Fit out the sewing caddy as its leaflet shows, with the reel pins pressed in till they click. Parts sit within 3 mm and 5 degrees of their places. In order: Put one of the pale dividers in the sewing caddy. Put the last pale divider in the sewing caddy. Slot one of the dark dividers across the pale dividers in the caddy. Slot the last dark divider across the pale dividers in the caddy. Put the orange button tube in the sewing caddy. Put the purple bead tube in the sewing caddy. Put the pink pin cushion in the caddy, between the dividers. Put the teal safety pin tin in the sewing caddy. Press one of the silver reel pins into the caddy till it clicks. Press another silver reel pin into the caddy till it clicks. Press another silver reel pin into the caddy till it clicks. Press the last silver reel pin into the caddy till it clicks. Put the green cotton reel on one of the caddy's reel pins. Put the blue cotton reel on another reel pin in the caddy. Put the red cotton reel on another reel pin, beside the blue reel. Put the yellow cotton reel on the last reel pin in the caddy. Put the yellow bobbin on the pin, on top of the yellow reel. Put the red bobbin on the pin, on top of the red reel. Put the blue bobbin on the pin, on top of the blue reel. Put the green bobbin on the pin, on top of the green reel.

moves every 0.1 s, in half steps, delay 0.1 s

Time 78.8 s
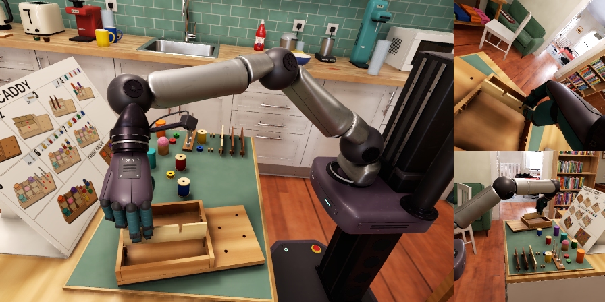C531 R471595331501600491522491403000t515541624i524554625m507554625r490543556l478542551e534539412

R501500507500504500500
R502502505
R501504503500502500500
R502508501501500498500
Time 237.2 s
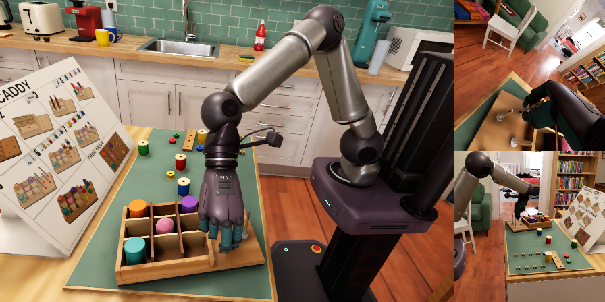C531 R509601334500600498512498401006t515535625i524557626m506556625r490543556l478542551e557516422

R503500504
R503504504498500499500
R504510502
R504512502
R504514502
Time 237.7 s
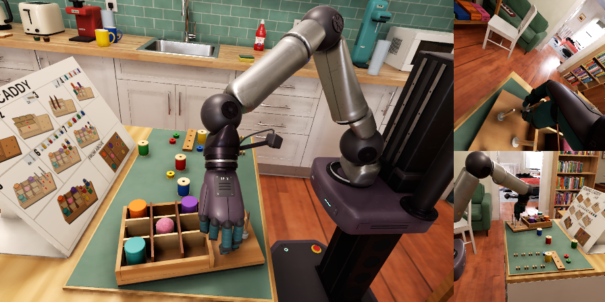C531 R509602334501600498512498401006t515535625i524557626m506556625r490543556l478542551e557516423

R503514504
R501512503
R501510503
hold
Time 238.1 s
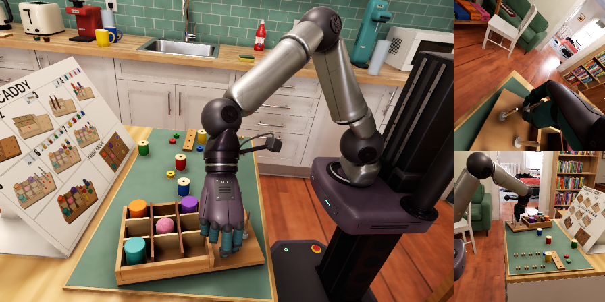C531 R509604334501600497512497401006t514535625i524556626m506556625r490543556l478542551e556517423

hold
hold
R502508501t502516495i498491496m500494497
R502512501t503522492i497488495m500491496
R502518501t503523492i497487495
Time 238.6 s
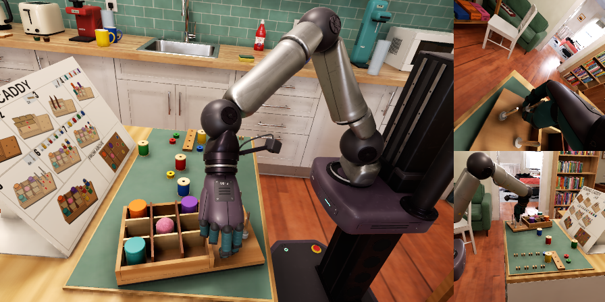C531 R509604334501600497512497401006t514535625i524556625m506556625r490543556l478542551e556517423

R503522504
R503522504m499491496
Rt503524491i498489496m499490495
R502512501
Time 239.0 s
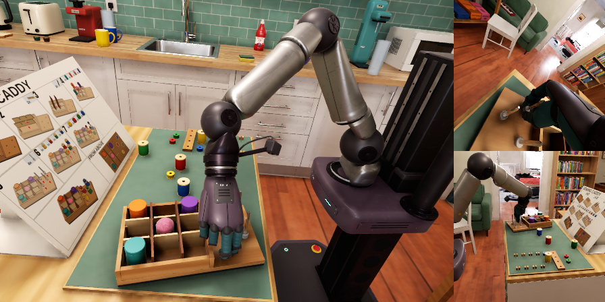C531 R509605334500600497512497401005t515536625i524557626m507556625r490543556l478542551e555518423

R502506501
R502504501
hold
hold
hold
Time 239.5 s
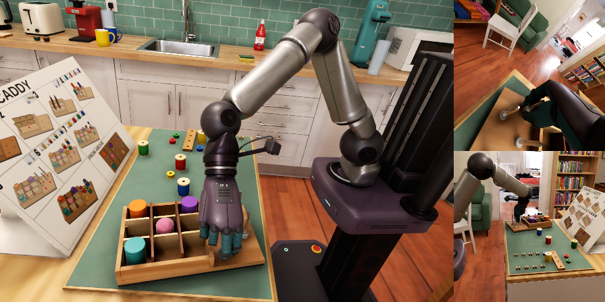C531 R509605334501600498512498401005t515536625i524557626m507556625r490543556l478542551e555518423

R502498501
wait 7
Rt502517494i498492497m499493496
Rt500505499i499498499m500498499
Rt500499500i500501500m500501500
Rt500497500i500503500m500504500
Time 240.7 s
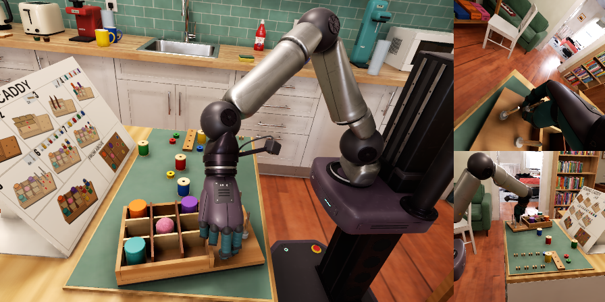C531 R509605334501600498512497401007t515535625i524557626m507557625r490543556l478542551e555517423

Rt500496500i500504500m500504500
hold
Rt500498500
hold
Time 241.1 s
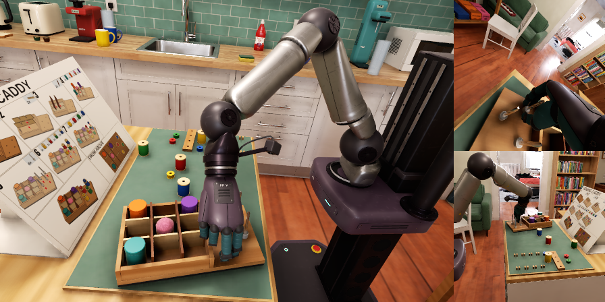C531 R509605334501600498512497401014t514532625i524561626m507561625r490543556l478542551e555517423

R501496503
R504484502503500499500
R504472502504500500500
R505472507t500501500r500498503l501498502
R507484513r500497504l500499503
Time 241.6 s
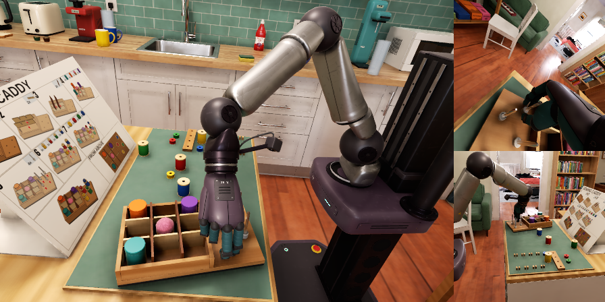C531 R510603334501600499512499401015t514531625i524562626m507561625r490543556l478542551e556517422

R506500514i500499500r500498506l501498506
R504512509l500499504
R502516505r500500503
R503516504r500500502l500500502
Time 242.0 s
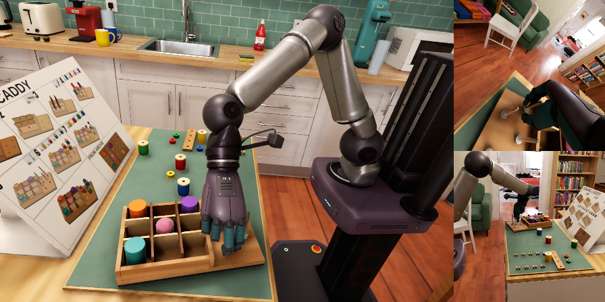C531 R510602336501600499512499401014t514532625i524561626m507561625r490540562l479540557e558516423

Rr500500502
Rr500500502
R502510505l500500501
R502510505503500499500m500502502r500500501
Rm500502503
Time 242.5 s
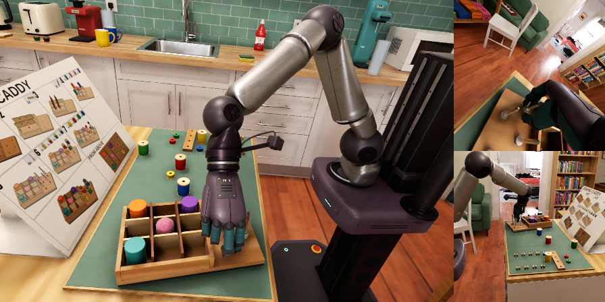C531 R510603335500600499513499401013t514532625i524561626m506560624r490540565l478540559e557516423

Rm500503503
Ri500501500
R501494507t501488499i500513499m500518503
R501468507t501486500i500514500m499523503l501500501
R502432505m499525503
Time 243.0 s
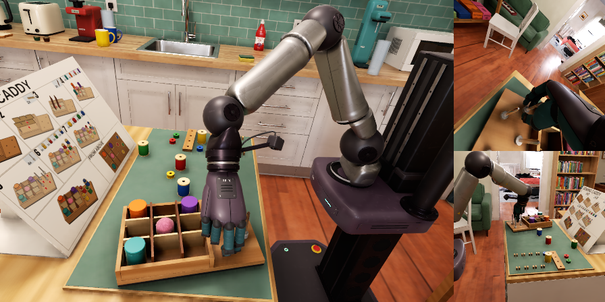C531 R510603336500600499513499401017t515530625i524563626m506561624r490540565l478539559e557516423

R504396502m500508500r500500501
R503374504500508500500m501496499
R498366508500522500500
R482382529500536500500m500495499
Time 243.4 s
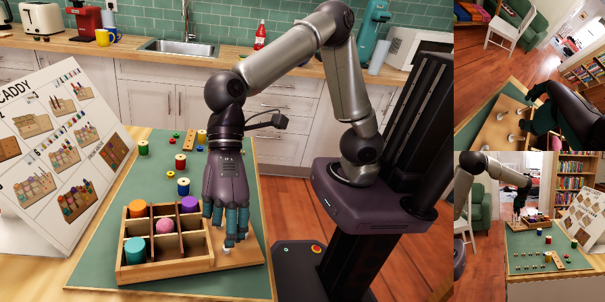C531 R510590336501600500512500401044t515518625i524575626m506581626r490540566l479539560e563512423

R460412558500544500500
R438450587500546500500
R424484604500546500500
R420508612500548500500
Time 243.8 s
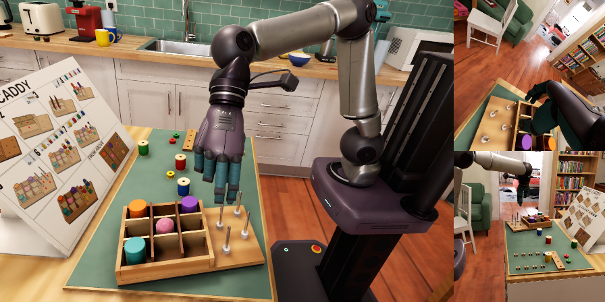C531 R505574343500600500490500401042t515518625i524575626m506576625r490540566l479539560e574507423

R419524613500548500500
R422530612500548500500
R422534612500546500500
R420534612502548501500
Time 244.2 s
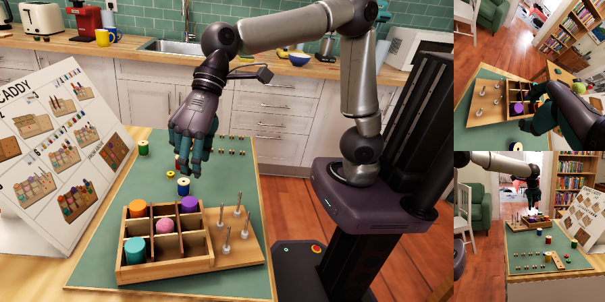C531 R491576361501600499464500407042t515518625i524575626m506576625r490540566l479539560e575507426

R420534612502548501500
R420534612502548501500
R420534612499548502500
R420534612501548503500
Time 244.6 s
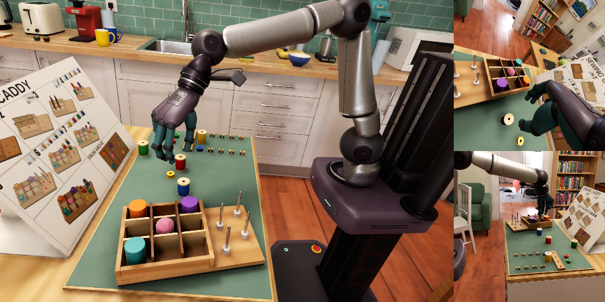C531 R478582379501600500440500420042t515518625i524575626m506576625r490540566l479539560e573508429

R420536612501548503500
R421534610502546501500
R421536610500546500500
R423534606502546501500
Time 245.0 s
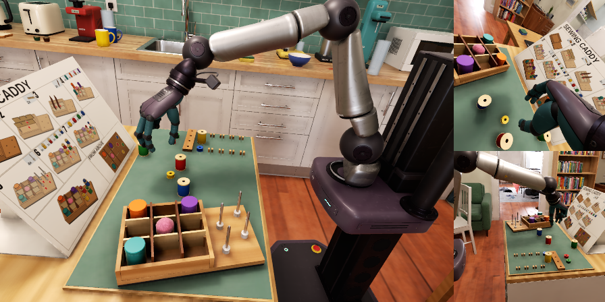C531 R465588397500600500421500439042t515518625i524575626m506576625r490540566l479539560e568511431

R426532601502544501500
R437528589502540501500
R447522574501532503500
R464516551501522503500
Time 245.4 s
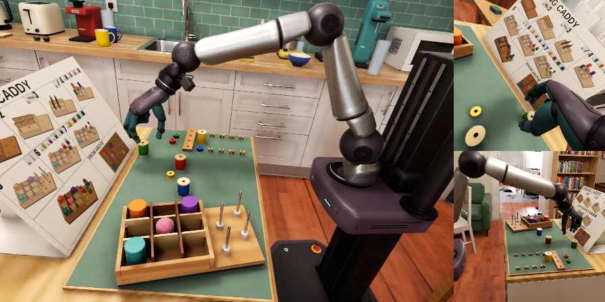C531 R452594414501600500408500460042t515518625i524575626m506576625r490540566l479539560e560515432

R480506530
R493502512
R500498504500502500500
hold
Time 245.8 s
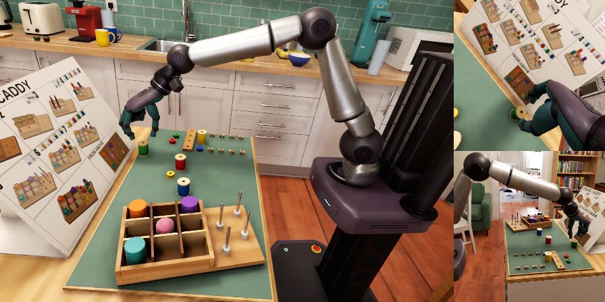C531 R447596420500600500405500469042t515518625i524575626m506576625r490540566l479539560e557517432

hold
R503512499
R503526499
R503536499
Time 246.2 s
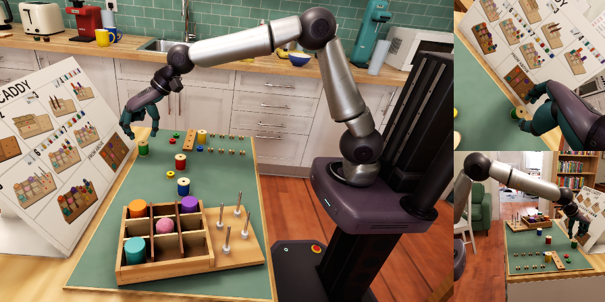C531 R447596420500600500405500470042t515518625i524575626m506576625r490540566l479539560e557517432

R502536501
R502532501
R504526502
hold
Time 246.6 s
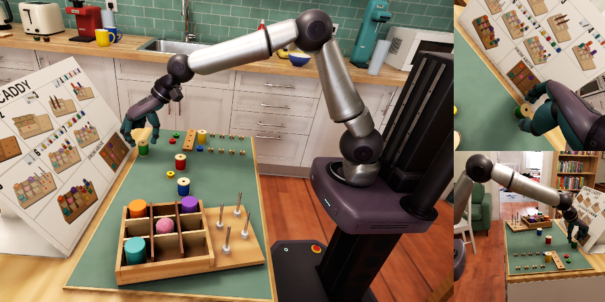C531 R447602420500600500405500470042t515518625i524575626m506576625r490540566l479539560e555519433

R502506501
hold
hold
hold
Rt500506500i500493500m500495500
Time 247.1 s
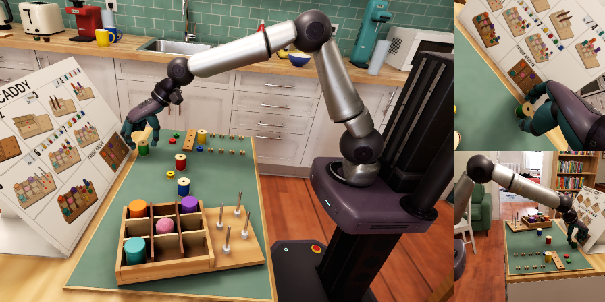C531 R447604420500600500405500470042t515518625i524575626m506576625r490540566l479539560e555519433

hold
Rt500506500i500493500m500495500
Rt500506500i500493500m500495500
Rt499506500i500493500m500495500
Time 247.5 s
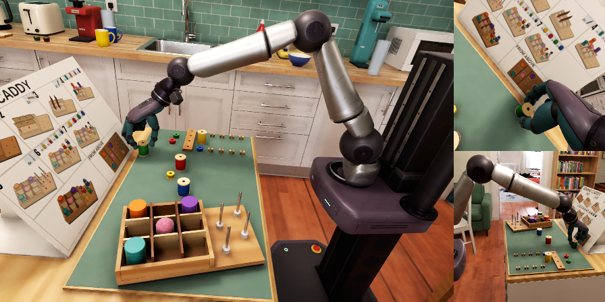C531 R447604420500600500405500470030t516524625i524567626m506571625r490540566l479539560e555519433

Rt499506500i499493500m500495500
Rt500501499i499498499m500495500
Rm500495500
Rt501505499i500495499m500499500
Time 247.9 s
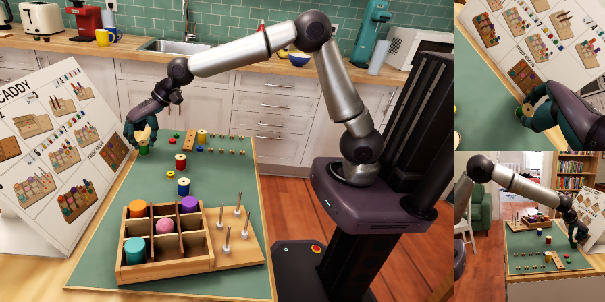C531 R447604420500600500405500470024t514525625i524564626m506565626r490540566l479539560e555519433

Rt501512498i499492499m500499499r500500499l500500499
Rt501517497i499491498m500497498r500500497l500500497
Rm500496498
R503496499t501514497i498491497m500495498r500500497
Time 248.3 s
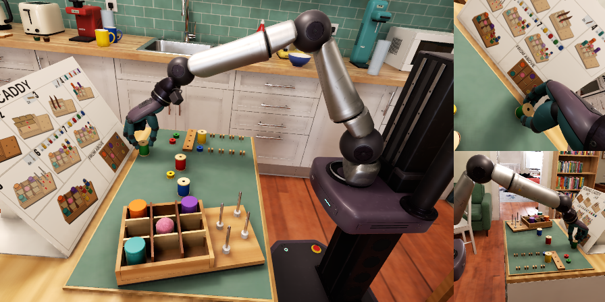C531 R447604420500600500405500470022t514527625i524563627m506565625r490540564l479540558e555519433

R503486499t502514496i498490497r500500497l501500498
R506472497l501501498
R516460486t503515496r500500497l501501498
R529454470r500500497l500500498
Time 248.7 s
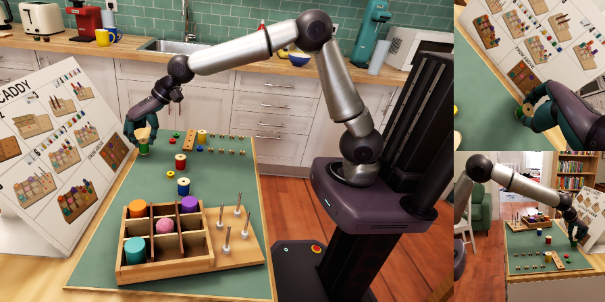C531 R448601420500600500405500470022t514527625i524563626m506565625r490540561l479540555e555519433

R546458452l500500498
R561462437m500494498r500501497l500500498
R574468424t502516496l500500498
R585472414l500501498
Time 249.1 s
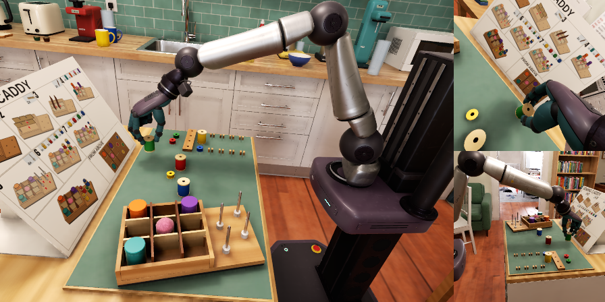C531 R455595412500600500405500470022t514527625i524563626m506564625r491541558l479540553e562514429

R591474406i498489497r499501499
R595474403t503518495r499501499
R596474401l500501499
R596474401m500494497r500501499
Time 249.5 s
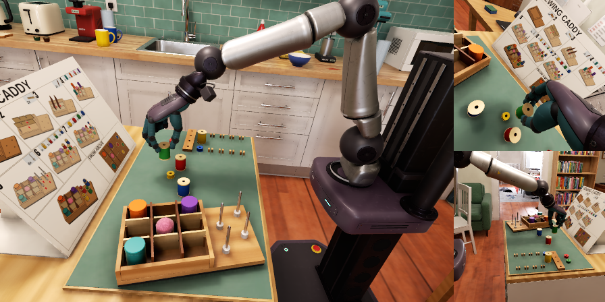C531 R469591397500600500405500470022t514527625i524563626m506564625r490542557l478541551e574507422

R596474401
R596474401
R597474402
R596474401
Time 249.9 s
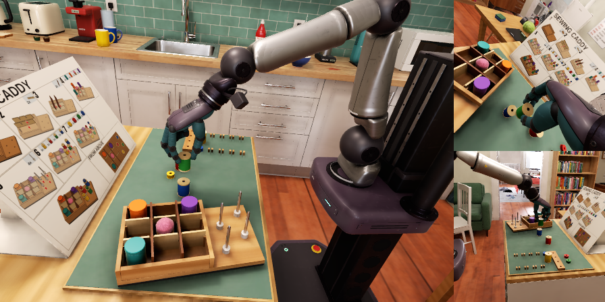C531 R485587380500600500405500470021t514527625i524563627m506564625r490542556l478542551e587503417

R596474401500498500500
R596474401
R596474404
R594474405
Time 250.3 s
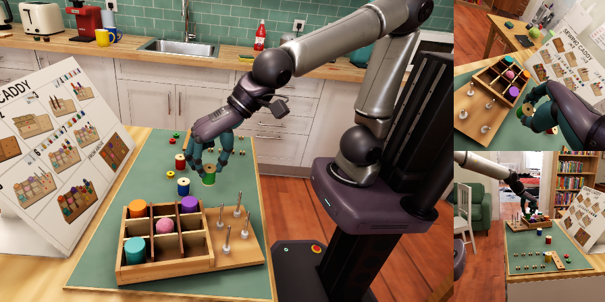C531 R500583364499600500405499469021t514527625i525563627m506564625r490542556l478542551e598501416

R589474409
R580478418
R567492434
R549504451
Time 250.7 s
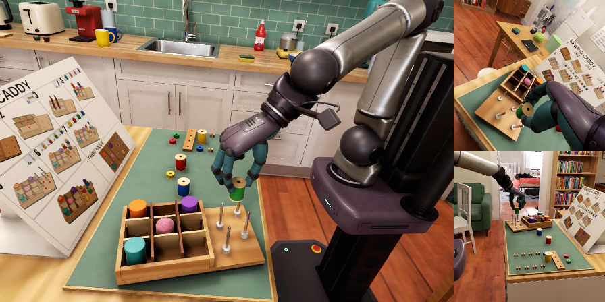C531 R514579349499600500405499469021t514527625i525563627m506564625r490542556l478542551e603501416

R530508473
hold
hold
R502500501
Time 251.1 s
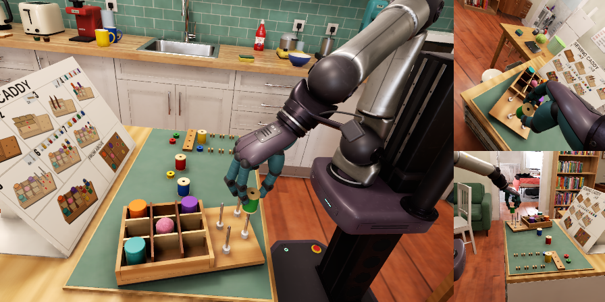C531 R519580344500600500405500469021t514527625i525563627m506564625r490542556l478542551e603501416

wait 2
R501502503
R499506502
R499512502
R499514502
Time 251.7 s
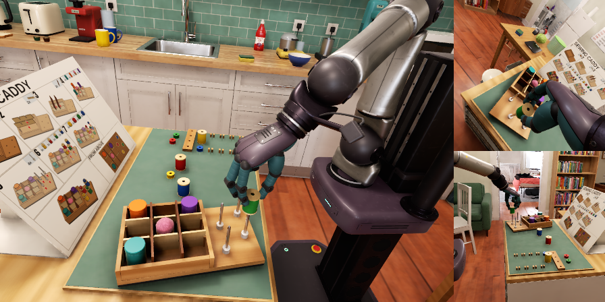C531 R519581344500600500405500469021t514527625i525563627m506564625r490542556l478542551e603501416

R501514503
R501512503
hold
hold
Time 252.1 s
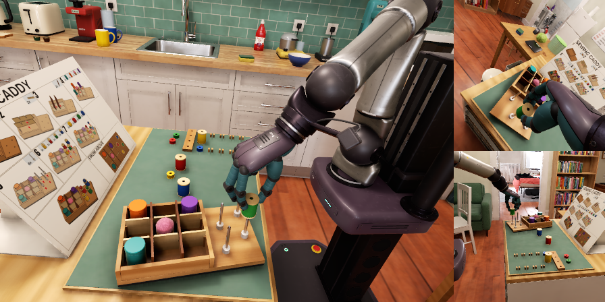C531 R519583344500600500405500469021t514527625i525563627m506564625r490542556l478542551e602501416

Ri498488496m500494498r500501500
hold
hold
R503512504
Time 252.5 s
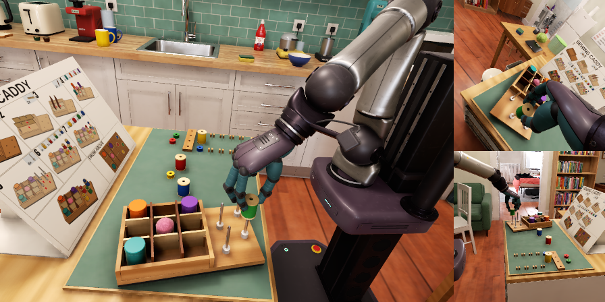C531 R519584344500600500405500469021t514527625i525563626m507564625r490543556l478542551e602501416

R503528504
R503542504
R501548503
R502546501
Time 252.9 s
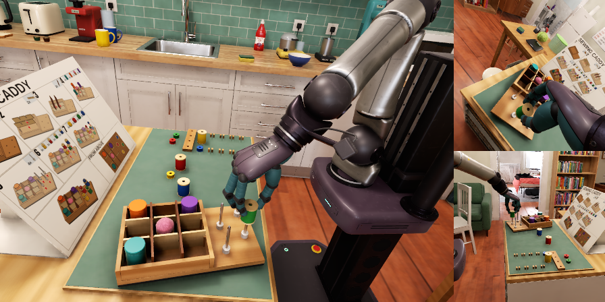C531 R519588344500600500405500469021t514527625i525563626m507564625r490543556l478542551e601501415

R502542501
R502534501
R501526503
R501516503500498500500
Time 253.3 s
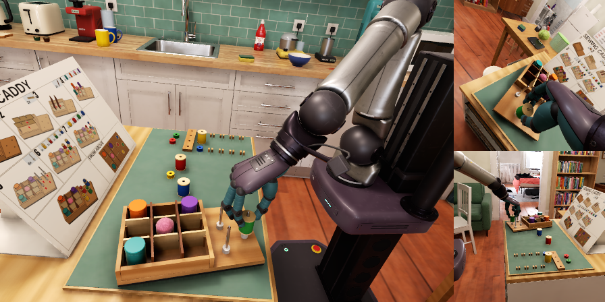C531 R519595344500600500405500469021t514527625i525563626m507564625r490543556l478542551e597501413

hold
hold
hold
Rt503513497i498491497m499496499
Rt501505499i499497499m500499499
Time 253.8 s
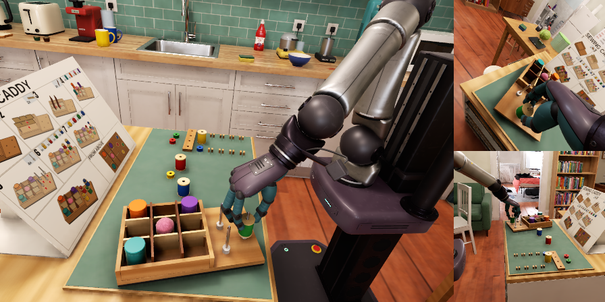C531 R519596344500600500405500468021t514527625i525563626m507564625r490543556l478542551e596502413

Rt500499500i500501500m500501500
Rt500497500i500503500m501503500
Rt500495500i500505500m500505500
Rt500492499i500512499m500510500r500498504l500498504
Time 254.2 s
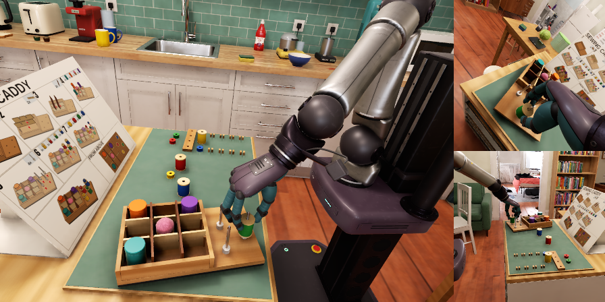C531 R519596344500600500405500468026t514525625i525565626m507567625r490543556l478542551e596502413

Rt501495499i499509499m500507500r500499503l500499503
Rt501498499i499505499m500503500r500498507l501498506
R502496501t501501500i499500500r500500504l500499503
R502482501r500500504l500500503
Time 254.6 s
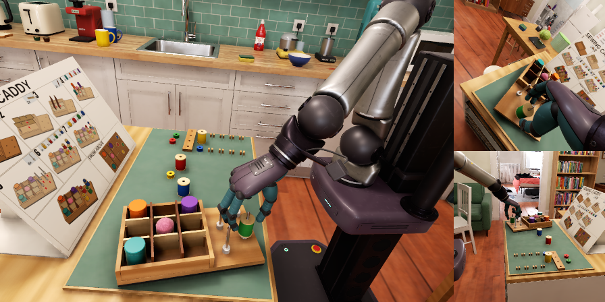C531 R519597344500600500405500468040t515519624i524575625m507574625r490541561l478540555e596502413

R501462503i500499500r500500502l500500502
R498438508r500500502
R490424515500502500500
R464434538r500499501l501500501
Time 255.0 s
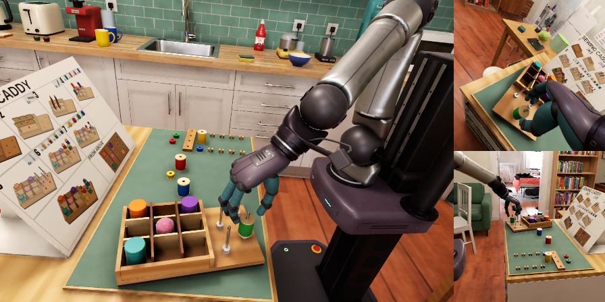C531 R519590344500600500405500468038t515520624i524574625m507574625r490541564l478540558e599501414

R438456562r500499501
R416488585500502500500l500500501
R406514595500504500500r500500501
R403532598
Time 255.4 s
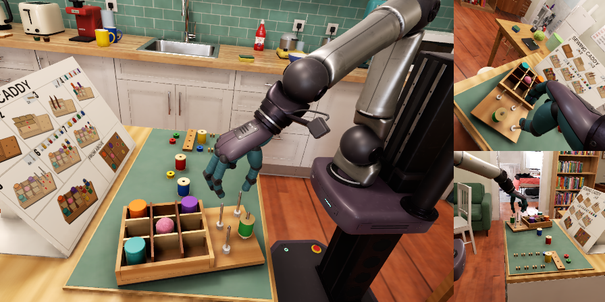C531 R509584354500600500405500469038t515520624i524573625m507573625r490540565l479540559e601501416

R403544598
R406546595500502500500
R411544591
R425536578499504502500
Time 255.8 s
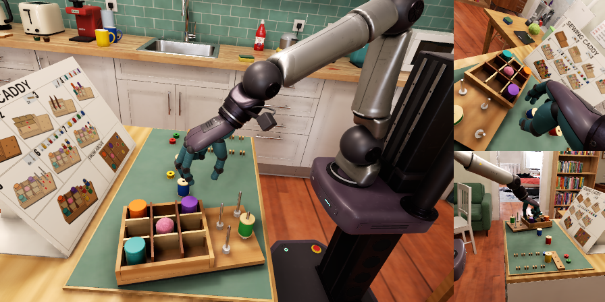C531 R493591369501600500404501471038t515520624i524573625m507573625r490541566l478540559e592502415

R439530563
R463518539
hold
R496500507
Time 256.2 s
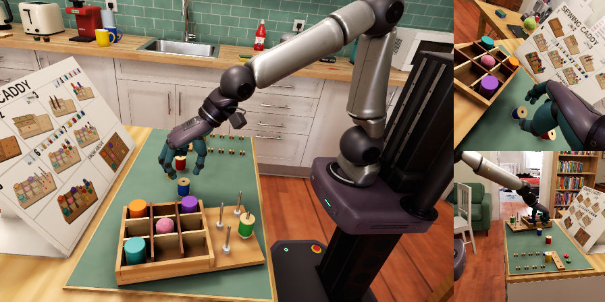C531 R483596378500600500404500472038t515520624i524573625m507573625r490541566l478540559e584504416

hold
hold
R501512503
R502526501
R504536502
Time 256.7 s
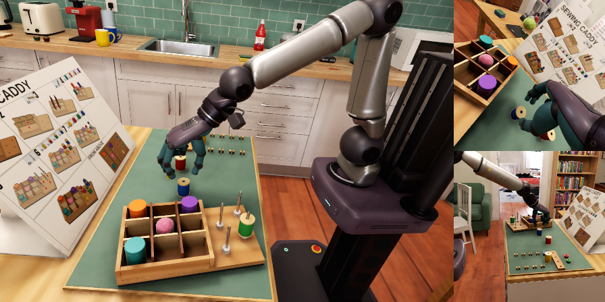C531 R483596379500600500404500472038t515520624i524573625m507573625r490541566l478540559e583504416

R504536502
R504530502
R502524501
R502516501
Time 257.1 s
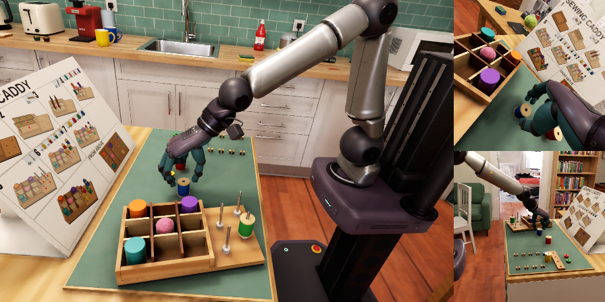C531 R483602379500600500404500472038t515520624i524573625m507573625r490541566l478540559e580505415

hold
hold
hold
Rt500504500i500495500m500496500
hold
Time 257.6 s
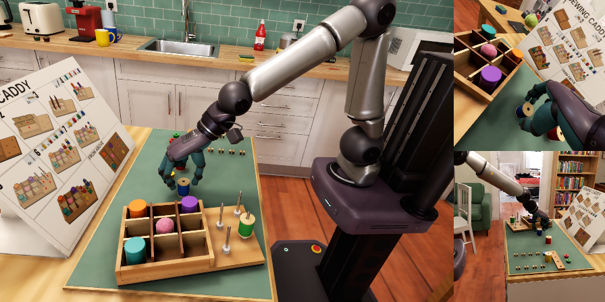C531 R483604379500600500404500472038t515520624i524573625m507573625r490541566l478540559e579505415

Rt500504500i500495500m500496500
Rt500504500i500495500m500496500
Ri500495500m500496500
Rt500504500i500495500m500496500
